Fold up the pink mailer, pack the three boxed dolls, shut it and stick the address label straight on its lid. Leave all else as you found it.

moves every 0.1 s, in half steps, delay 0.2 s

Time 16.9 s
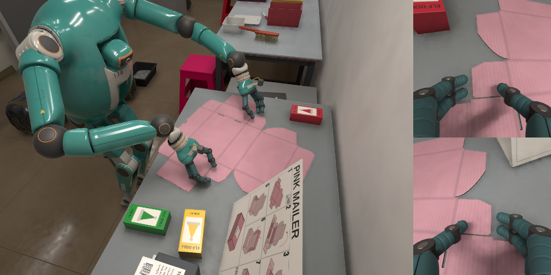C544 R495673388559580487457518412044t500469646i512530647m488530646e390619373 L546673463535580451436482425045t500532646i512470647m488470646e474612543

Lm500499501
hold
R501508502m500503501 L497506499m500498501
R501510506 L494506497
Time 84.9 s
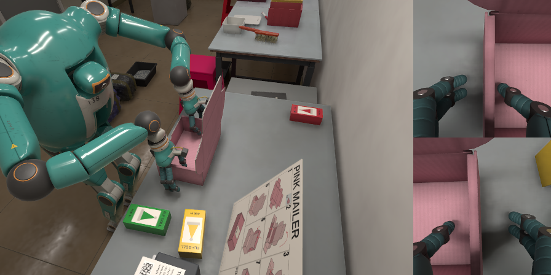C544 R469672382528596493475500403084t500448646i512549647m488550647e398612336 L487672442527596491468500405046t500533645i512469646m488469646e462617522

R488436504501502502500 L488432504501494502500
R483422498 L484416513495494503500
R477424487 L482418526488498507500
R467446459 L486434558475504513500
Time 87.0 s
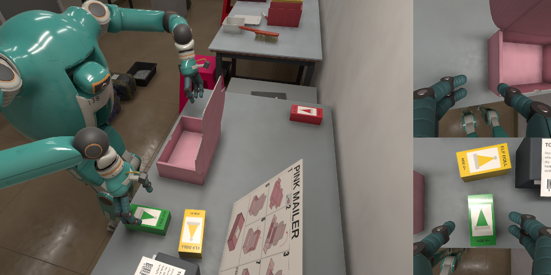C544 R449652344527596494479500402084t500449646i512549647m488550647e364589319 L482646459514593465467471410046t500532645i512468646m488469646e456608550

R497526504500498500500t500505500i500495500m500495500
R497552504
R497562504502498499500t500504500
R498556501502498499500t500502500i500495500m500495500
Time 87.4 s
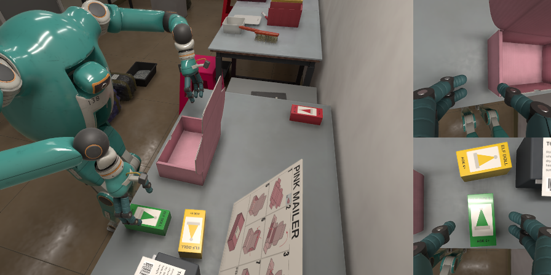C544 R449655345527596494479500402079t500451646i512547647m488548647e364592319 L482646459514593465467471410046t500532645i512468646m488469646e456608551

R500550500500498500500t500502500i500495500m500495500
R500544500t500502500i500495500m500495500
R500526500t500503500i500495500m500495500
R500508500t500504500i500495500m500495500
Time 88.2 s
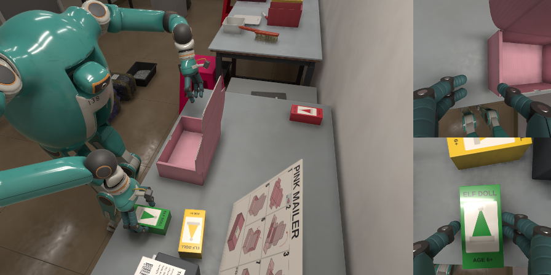C544 R448670345527596495481500402061t500459646i512537647m488537647e365598319 L482646459514593465467471410046t500532645i512468646m488469646e456608551

Rt500505499i500497499m500497499
Rt500510499i500493499m500494499
Rt500512498i500491498m500491498
hold
R500496500t500512498i500490498m500490498
R500474500m500491499
R500446500
R502416504 L500500500
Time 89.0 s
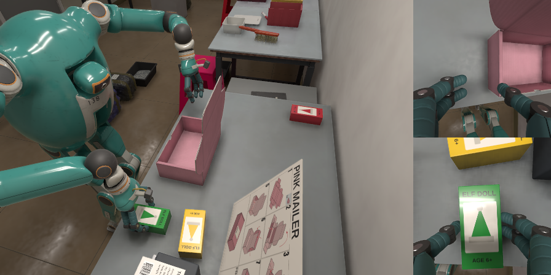C544 R448669345527596495481500402057t500460645i512535646m488535646e365598319 L482646459514593465467471410046t500532645i512468646m488469646e456608551

R507400512
R518420538500502500500
R531452567
R545480592501504502500
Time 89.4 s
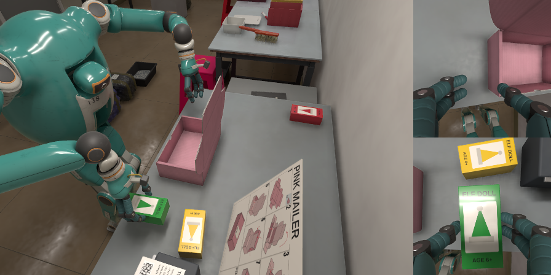C544 R449653346527596495481500402057t500461645i512535646m488535646e365591319 L482646459514593465467471410046t500532645i512468646m488469646e456608550

R550494607e601532532
R552500610500504500500e605530544
R552500610500504500500
R552500610500504500500
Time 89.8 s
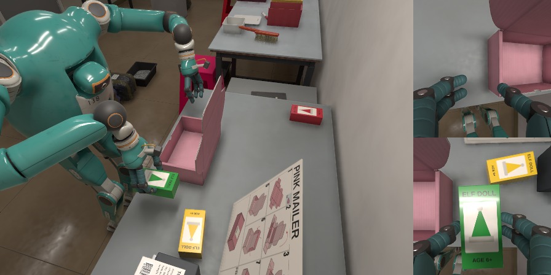C544 R457647364527596494478500402057t500461645i512535646m488535646e381595323 L482647459514593465467471410046t500532645i512468646m488469646e456608550

R551504611500504500500
R552502610500504500500
R549500603500504500500
R528498565
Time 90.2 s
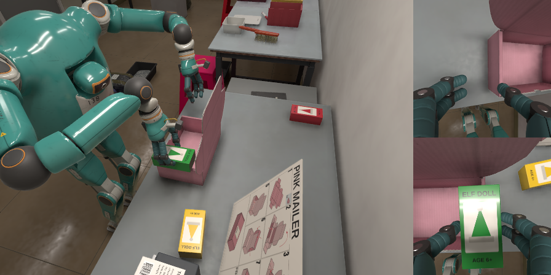C544 R470647392526596493475500403057t500461645i512535646m488535646e409602341 L482646459514593465467471410046t500532645i512468646m488469646e456608550

R510500522
R500500500501500497500
R498500496
hold
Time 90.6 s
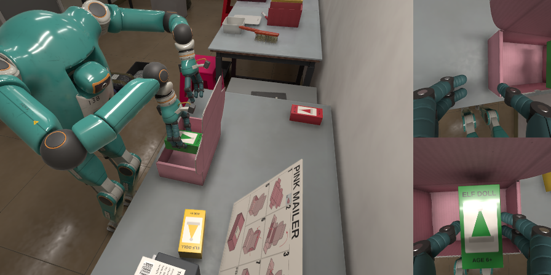C544 R475647403526596492473500404057t500461645i512535646m488535646e415602348 L482646459514593465467471410046t500532645i512468646m488469646e456608550

hold
hold
R504522498500502500500
R509548495
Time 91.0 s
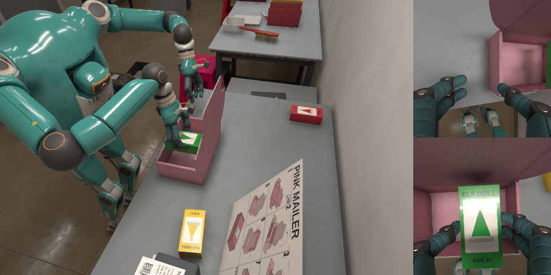C544 R475647403527596493473500404057t500461645i512535646m488535646e415602348 L482646459514593465467471410046t500532645i512468646m488469646e456608550

R507562496
R504564498
R501562502500500500500
R501556502
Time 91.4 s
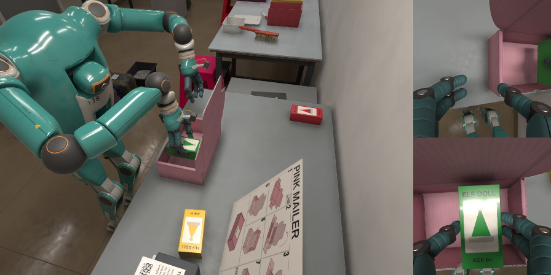C544 R476657402527596492472500404057t500461645i512535646m488535646e413608348 L482647459514593465467471410046t500532645i512468646m488469646e456608550

R500542500
R500528500
R500514500
hold
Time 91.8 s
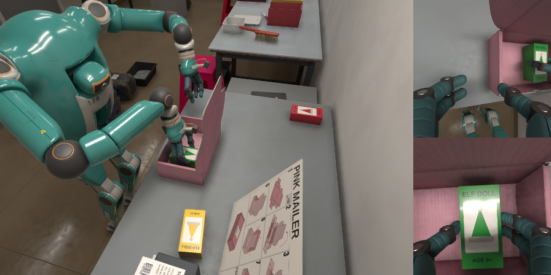C544 R477667402526596492472500404057t500461645i512535646m488535646e413612349 L482646459514593465467471410046t500532645i512468646m488469646e456608550

hold
Rt500509499i500493499m500493499 L537500528503496494500t500505500i500495500m500495500
R500500500t500503500i500498500m500498500 L576500557508494489500t500513500i500487500m500487500
R500490500t500499500i500501500m500501500 L590498570510492488500t500518500i500482500m500482500
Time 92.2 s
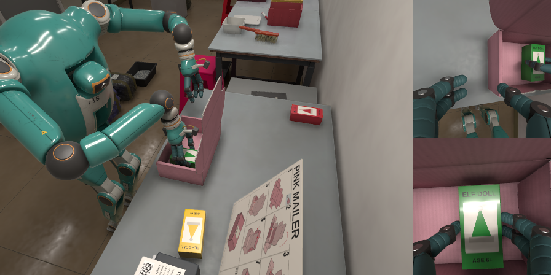C544 R477669402527596493472500404057t500461645i512535646m488535646e412613349 L482646459514593465467471410046t500532645i512468646m488469646e456608550

R498474501t500498500i500502500m500502500 L588498566509492486500
R493448504t500497500i500503500m500503500 L589498561510492485500m500492500
R483430502 L592502553510492485500
R473432480504498500500t500499500i500503500m500503500 L593508539510494485500i500499500
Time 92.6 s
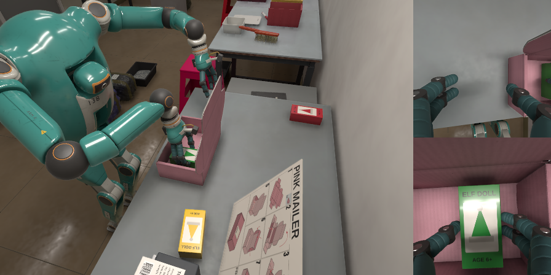C544 R476666402526596492472500404060t500459645i512536647m488536647e413612349 L500646472524593471470479407078t500548645i512453647m488453646e454604555

R466444453513496500500t500501500 L599514524510494485500
R457462419520494499500i500502500m500502500 L602516504510492485500
R451476397525494496500 L604518490510492485500
R449484387528492497500 L605522485512492484500
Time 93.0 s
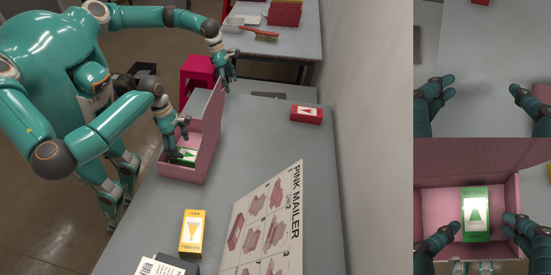C544 R471652398527596497474504404065t500457645i512539646m488539647e408605342 L521648482534592480473489404083t500551645i512450646m488450646e456603552

R451478392527492495500 L601522485510492485500
R464452424518494491500 L560512488506496490500
R478422455508496485500 L520504494
R491398482499498482500
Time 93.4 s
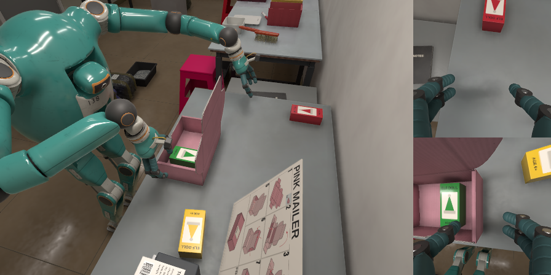C544 R459646373531593519480525405065t500458646i512540646m488540647e376597322 L545653479544589489479499402084t500551645i512450647m488450646e463604534

R495386496496500480500
R498380501494500480500
R498380501494500480500
R501380502495500478500
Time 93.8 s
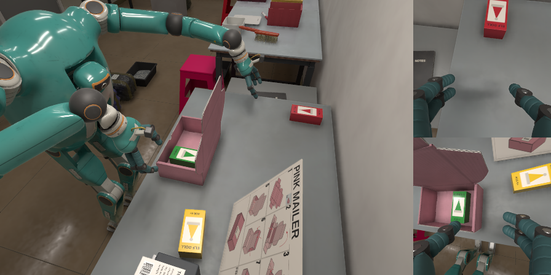C544 R458627370542589519485528405065t500458646i512540646m488540647e370589320 L546653479546588490479500402084t500551645i512450647m488450646e463604534

R499388503494500480500
R498430501496500488500
R500478500
hold
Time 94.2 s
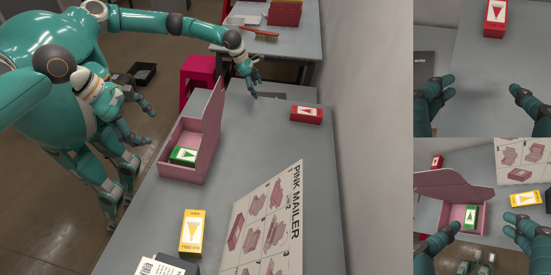C544 R458601370555582515489525404065t500458646i512540646m488540647e368579320 L546653479546588490479500402084t500551645i512450647m488450646e463604534

hold
hold
hold
B503500500
B513499500
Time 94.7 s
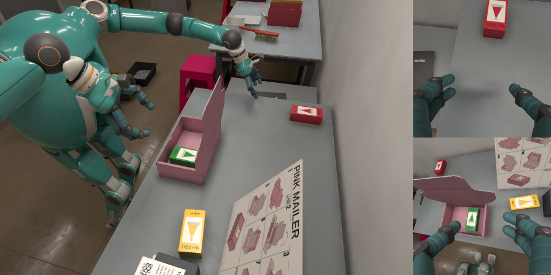C544 R458598370556581515489525404065t500458646i512540646m488540647e368578320 L546653479546588490479500402084t500551645i512450647m488450646e463604534

B526498501
R509504495500500500500 B540496501
B550496501
B557495501
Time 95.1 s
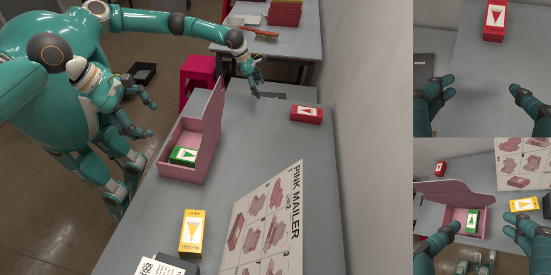C544 R464598368557581515490525404065t500458646i512540646m488540647e378578316 L553652477546588490479500402084t500551645i512450647m488450646e472604530

B561495501
B560495501
B556495501
L498498501 B550496501
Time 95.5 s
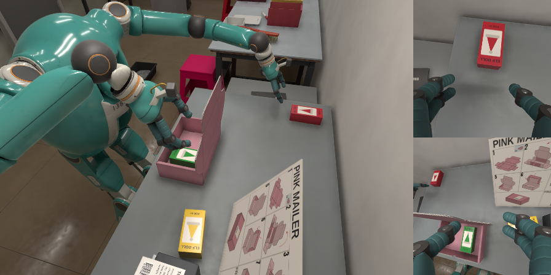C544 R489598358556581515490525404065t500458646i512540646m488540647e403578307 L577653468546588490479500402084t500551645i512450647m488450646e496604521

R496498502 B540497501
B527498500
B514498500
hold
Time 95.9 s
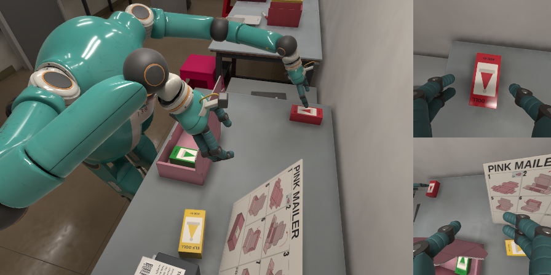C544 R509599351556581515490525404065t500458646i512540646m488540647e420578301 L597654461545589490479500402084t500551645i512450647m488450646e513604515

hold
hold
hold
hold
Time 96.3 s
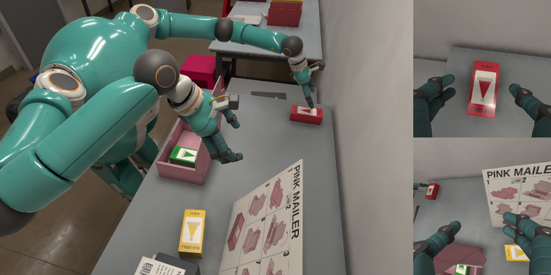C544 R510598351556581515490525404065t500458646i512540646m488540647e421578300 L597653460546588490479500402084t500551645i512450647m488450646e514604514

hold
hold
hold
hold
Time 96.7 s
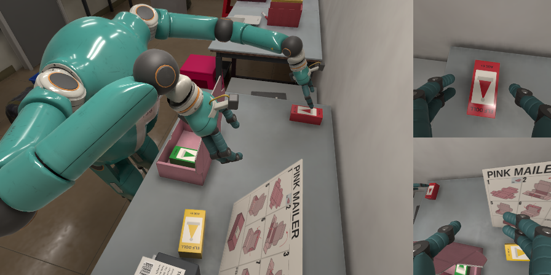C544 R510598351556581515490525404065t500458646i512540646m488540647e421578300 L598653460546588490479500402084t500551645i512450647m488450646e514604515

L500504500500502500500t500498500i500501500m500501500
L499526494500508500500t500494500i500505500m500505500
L497548490500516500500
L498558492500514500500i500505500m500505500
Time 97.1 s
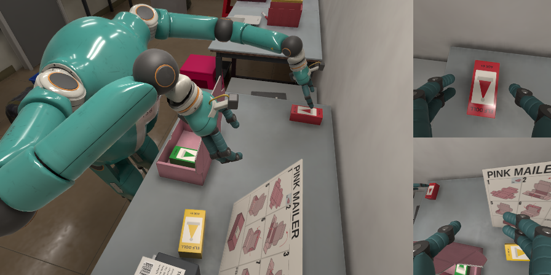C544 R510598351556581515490525404065t500458646i512540646m488540647e421578300 L598653460546588490479500402083t500551645i512450647m488450646e514604515

L500554496500508500500i500505500m500505500
L499548498i500505500m500505500
L500544500t500498500i500505500m500505500
L500528500t500495500i500505500m500505500
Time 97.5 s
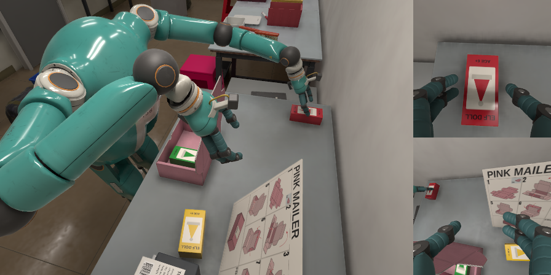C544 R510598351556581515490525404065t500458646i512540646m488540647e421578300 L597666458544588486470500405071t500545645i512457646m488457646e513610513

Li500505500m500505500
Lt500495500i500505500m500505500
Lt500495500i500505500m500505500
Lt500500501i500505500m500505500
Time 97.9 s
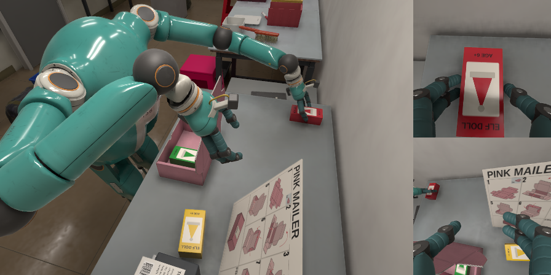C544 R510598351556581515490525404065t500458646i512540646m488540647e421578300 L597670458545588486470500405063t500542645i512461646m488462646e513612512

Lt500497500i500502500m500502500
Lt500492499i500504499m500504499
Lt500487498i500507499m500507499
hold
Lt500488498i500509499m500509499
L500494500
L500468500
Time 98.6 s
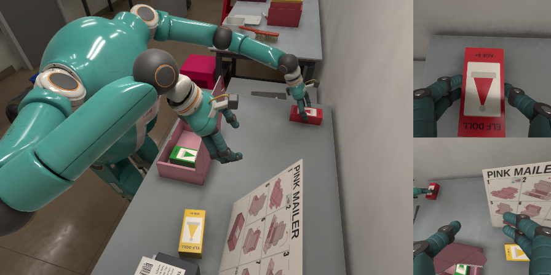C544 R510598351556581515490525404065t500458646i512540646m488540647e421578300 L597670459545588486470500405057t500539645i512464646m488464646e513612513

L500434500
L501398497
L501384497
L499422498
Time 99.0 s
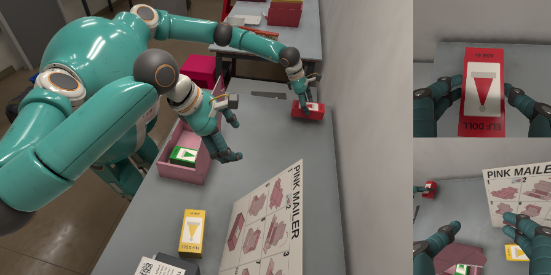C544 R510598351556581515490525404065t500458646i512540646m488540647e421578300 L597661459545588486470500405057t500539645i512464647m488465647e513609514

L500474500
L500500500
hold
L500498500 B499500500
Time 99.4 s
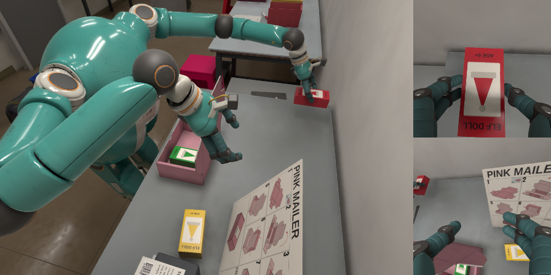C544 R510599351556581515490525404065t500458646i512540646m488540647e421578300 L597647458544588486470500405057t500539645i512464647m488465647e515601515

B493501500
B481502500
B467503500
B455504499
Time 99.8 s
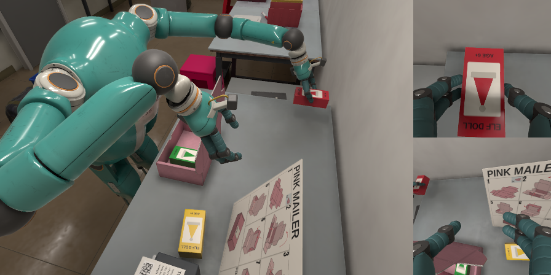C544 R508599352556581515490525404065t500458646i512540646m488540647e418578302 L595648459544589486470500405057t500539645i512464647m488465647e511601516

B445504499
B440505499
B439505499
B441505499
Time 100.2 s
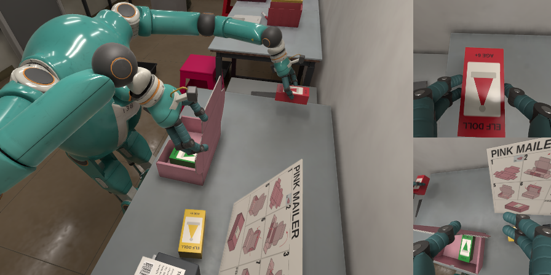C544 R489598358556581515490525404065t500458646i512540646m488540647e403578307 L576647466544588486470500405057t500539645i512464647m488465647e497601522

B446505500
B454504500
B466503500
B478502500
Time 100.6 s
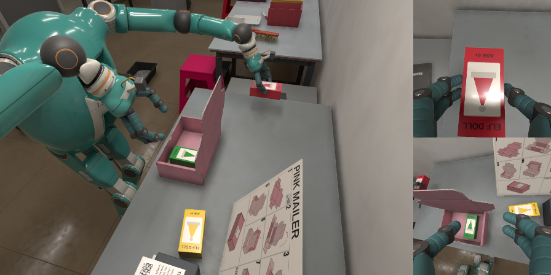C544 R462598368557581515490525404065t500458646i512540646m488540647e373578318 L550647476545588486470500405057t500539645i512464647m488465647e468601533

hold
hold
hold
hold
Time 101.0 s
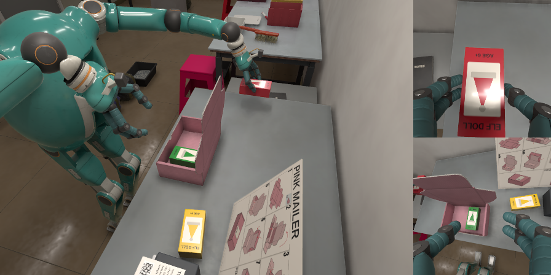C544 R457598370557581515490525404065t500458646i512540646m488540647e368578320 L545647478545588486470500405057t500539645i512464647m488465647e463601535

hold
hold
hold
hold
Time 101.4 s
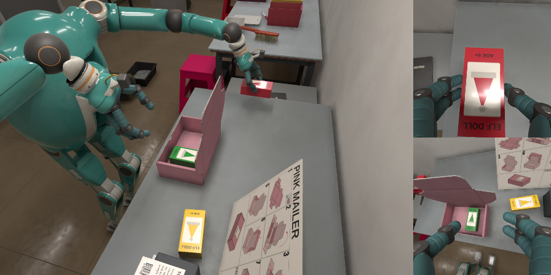C544 R457598370557581515490525404065t500458646i512540646m488540647e368578320 L545647477545588486470500405057t500539645i512464647m488465647e463601534

hold
hold
L451500497
L401500493
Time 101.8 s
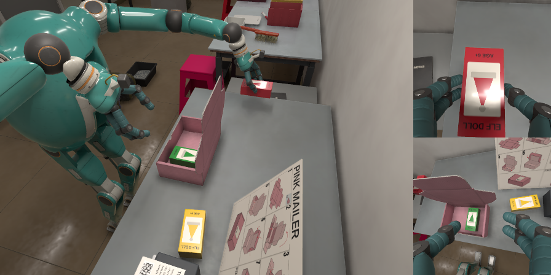C544 R458598370556581515490525404065t500458646i512540646m488540647e368578320 L545647477544588486470500405057t500539645i512464647m488465647e463601535

L376500496500498500500
L370498494
L369500492
L370500490
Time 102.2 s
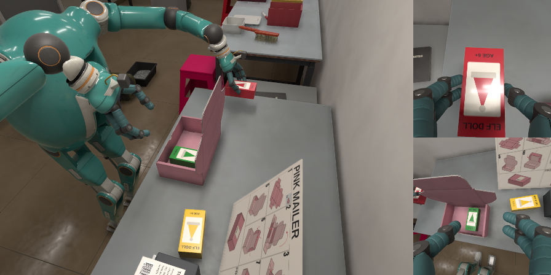C544 R457598370556581515490525404065t500458646i512540646m488540647e368578320 L521647476546588486470500404057t500539645i512464647m488465647e457602549

L379500481499498503500
L392500467
L414502440
L438500413
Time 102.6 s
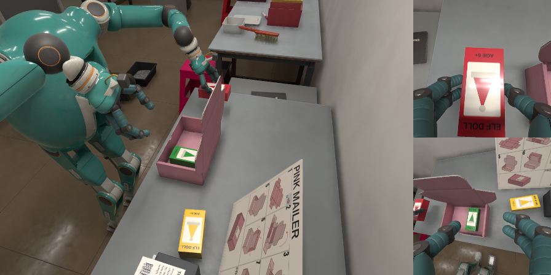C544 R457598370556581515490525404065t500458646i512540646m488540647e368578320 L498647473546588486471500404057t500539645i512464647m488465647e454603554

L456500392
L469500378500498500500
L475500373
L474502371
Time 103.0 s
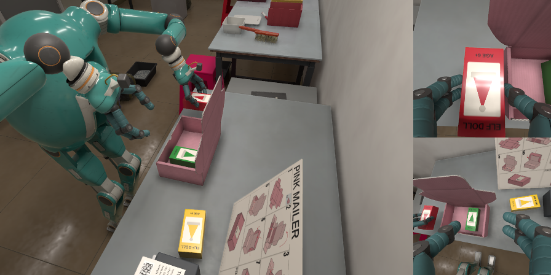C544 R458598370556581515490525404065t500458646i512540646m488540647e368578320 L485647450545588487472500404057t500539645i512464647m488465647e462608532

L474502371
L476500377
L484498418
L492498468
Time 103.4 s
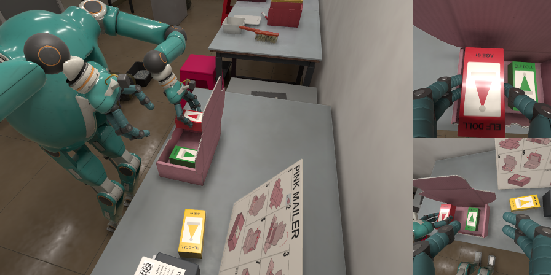C544 R458598370556581515490525404065t500458646i512540646m488540647e368578320 L480647426545588487473500404057t500539645i512464647m488465647e464609510

L499500498
hold
hold
hold
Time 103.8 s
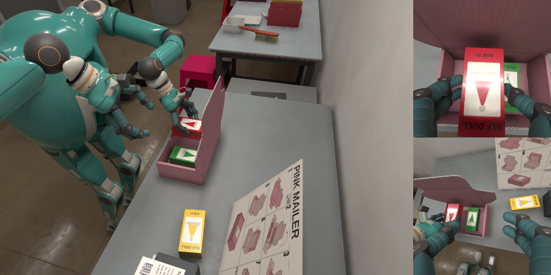C544 R458598370556581515490525404065t500458646i512540646m488540647e368578320 L478647419545588487472500404057t500539645i512464647m488465647e463608499

L502500499500498500500
hold
hold
L506528499
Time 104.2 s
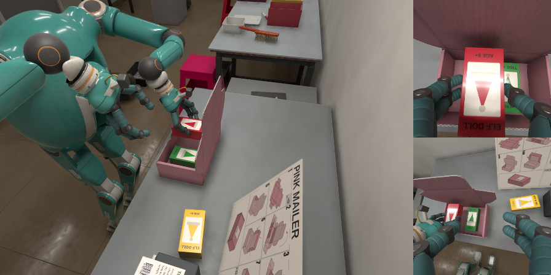C544 R458598370556581515490525404065t500458646i512540646m488540647e368578320 L479647419545588487473500404057t500539645i512464647m488465647e463608499

L509556495500502500500
L506566490
L500560484
L496538475499500498500
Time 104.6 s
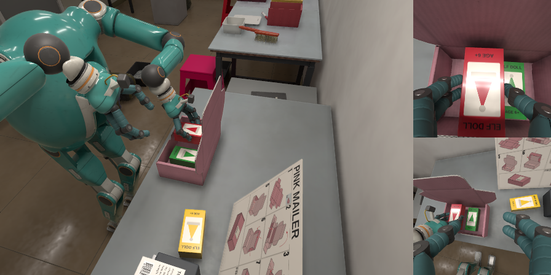C544 R458598370556581515490525404065t500458646i512540646m488540647e368578320 L480655418545588487473500404057t500539645i512464647m488465647e462611499

L489518467e488514468
L487512464t500490499i500512498m500511498
L489510467
L490506469
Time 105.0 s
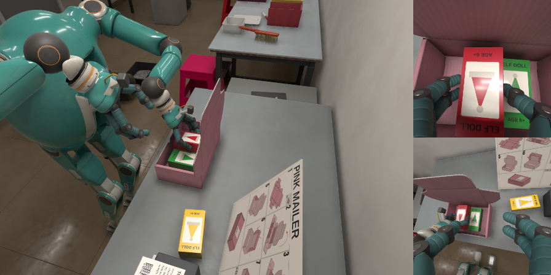C544 R457598370556581515490525404065t500458646i512540646m488540647e368578320 L479661412546588487473499404057t500537645i512462647m488464647e460615495

L491506475
L499508503
L509512534
L514520552
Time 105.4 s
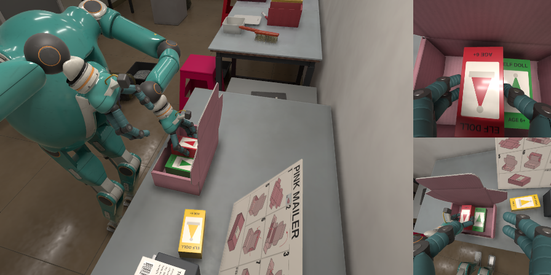C544 R457598370556581515490525404065t500458646i512540646m488540647e368578320 L477661407546588486473499404057t500538645i512463647m488464646e458615490

L516516551
L512520544t500488498i500510499m500508499
L509522534
L507522521
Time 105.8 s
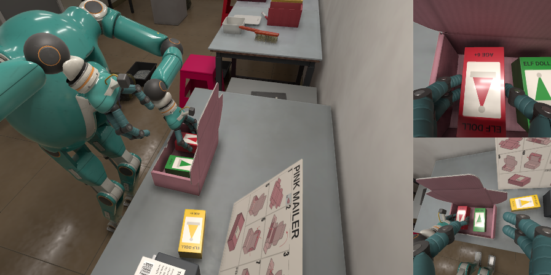C544 R458598370557581515490525404065t500458646i512540646m488540647e368578320 L480665417546588487473500404057t500539645i512464646m488465646e460617498

L504520512
L501514506
L501506502
hold
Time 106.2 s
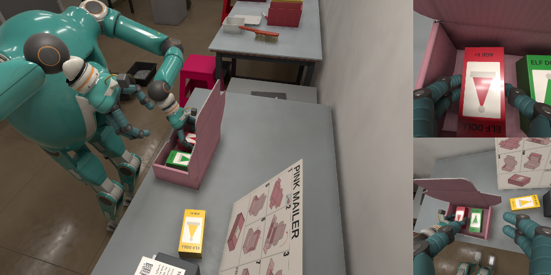C544 R458598370556581515490525404065t500458646i512540646m488540647e368578320 L481670421546588487473500404057t500539645i512464647m488465646e460619503

hold
R510500447501524506500t500492500i500509500m500509500 Lt500494499i500505499m500504499
R521498394503548514500t500491500i500510500m500510500 L500498500t500500501i500500501m500501500
R524498374504556516500 L502486499t500501500i500498500m500498500
R526502378502556517500 L501470497t500502500i500497500m500497500
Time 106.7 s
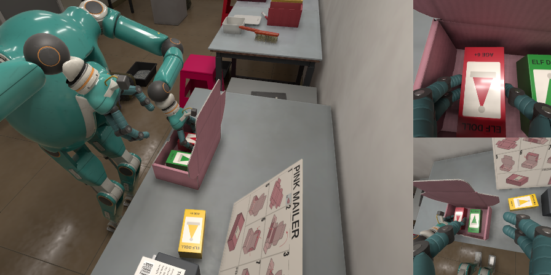C544 R459598362555583509477525406073t500454646i512544647m488544647e368577320 L481670421546588487473500404058t500540645i512464647m488465646e460619503

R527514393501556515500 L500444500m500497500
R528530413501558515500 L499428507496504502500e510474510
R533558439502558517500 L500434530485512506500i500498500m500497500
R538584469502556517500 L500454556470522511500
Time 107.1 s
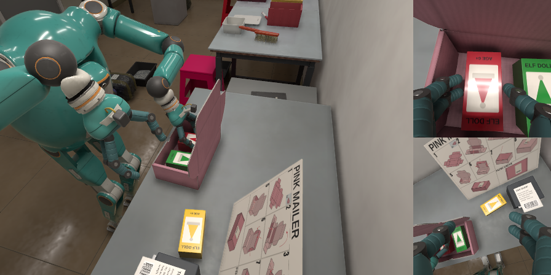C544 R465600337544589490438522425083t500449646i512550647m488550647e375578321 L481661421546588486472499404063t500542645i512461647m488462646e462614504

R543606495501558515500 L502470580460530514500i500499500
R544616511501558515500 L500476586458532515500
R543624513501556515500 L500486556472520511500
R543622509501556515500 L500494518
